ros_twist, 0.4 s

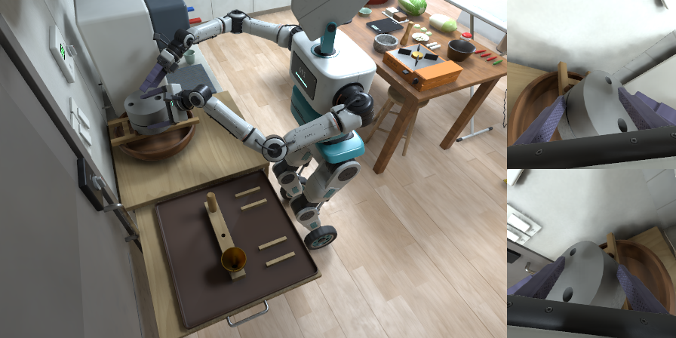R 720 -209 193, 76 44 -48, -5 -70 -71, 100. L 728 -87 185, 72 -51 -47, -4 -70 71, 101. Base. Camera 643 881 938, -20 -60 -78, -95 32 0

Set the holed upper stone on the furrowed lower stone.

right_twist: {linear: {x: 0.006, y: -0.021, z: -0.011}, angular: {x: 0.02, y: 0.03, z: -0.05}}
right_gripper: {position: 0.100}
left_twist: {linear: {x: 0.007, y: 0.012, z: -0.010}, angular: {x: 0.00, y: 0.03, z: 0.04}}
left_gripper: {position: 0.099}
cmd_vel: {linear: {x: 0.000, y: 0.000}, angular: {z: 0.000}}
